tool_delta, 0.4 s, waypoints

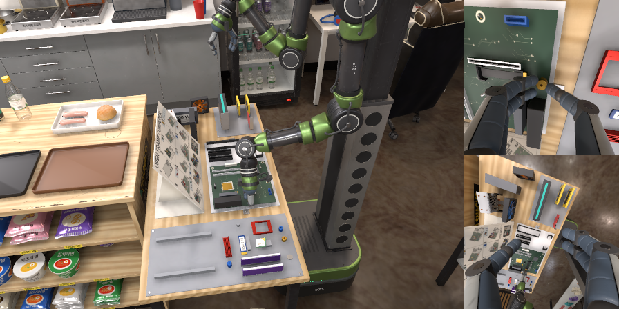R -65 662 1460, 0 100 0, 86 0 51, 65, tips 0 -42 145, 12 40 146, -12 40 146. L 24 1033 924, 0 99 14, 11 14 -98, 12, tips 0 15 144, 12 -14 145, -12 -15 146. Base. Camera 1068, -3 65 76, 100 4 0

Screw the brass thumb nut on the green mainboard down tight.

R500499500500500500501t500500500i500500500m500500500 L502500504483497483506t500504501i500497501m500498501 B500500500
